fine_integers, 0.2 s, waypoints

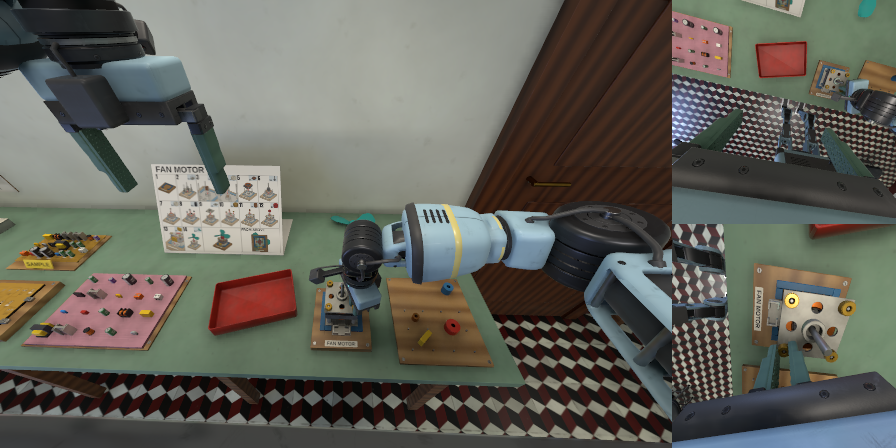R 410 -35 109, 0 0 -100, 93 36 0, 14. L 377 212 463, 0 0 -100, 0 -100 0, 110. Base. Head 2 42. Camera 145 3 608, 74 3 -67, 3 -100 0
41018,-3451,10915,-17780,-25871,37,1393,37720,21186,46305,31400,27,-21,11000,0,0,0,338,7341

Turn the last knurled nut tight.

41006,-3456,10920,-19999,-24261,144,828,37792,21136,46345,31412,14,1,11000,-3,-31,-2,338,7339
